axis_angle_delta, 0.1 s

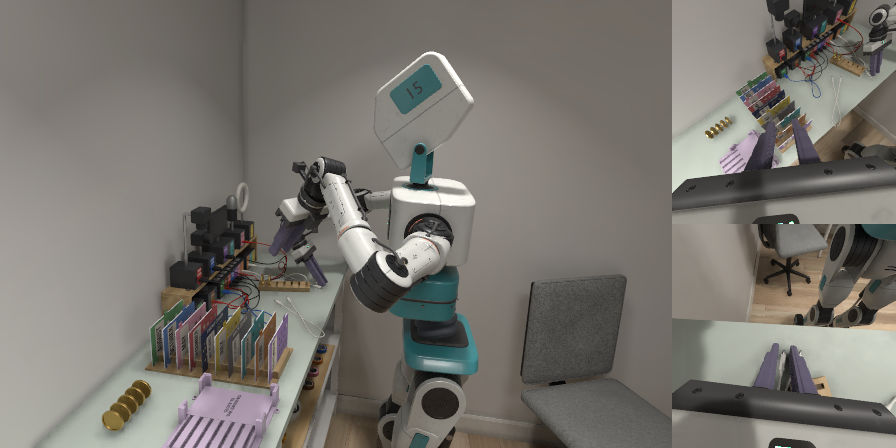R 377 -397 17, -57 8 -82, 14 99 0, 20. L 408 212 370, 47 -33 -82, -57 -82 0, 30. Base. Camera 161 1278 767, 10 -95 -29, -99 -12 5

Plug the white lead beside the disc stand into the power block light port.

right position: 1.4 -0.2 0.0; rotation: -0.52 -0.85 0.05 0.2
left position: 0.0 0.0 0.0
base: 0.0 0.0 0.0
